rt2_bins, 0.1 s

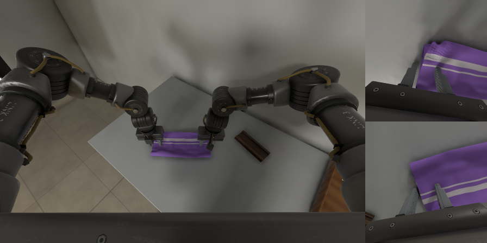R 461 -116 14, 0 7 -100, 1 100 7, 40. L 464 133 14, 0 -7 -100, -2 -100 7, 40. Base. Head 0 54. Camera 123 0 666, 59 0 -81, 0 -100 0

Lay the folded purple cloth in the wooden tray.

0 128 128 128 128 128 128 161 128 128 128 128 128 128 162 128 128 128 128 128
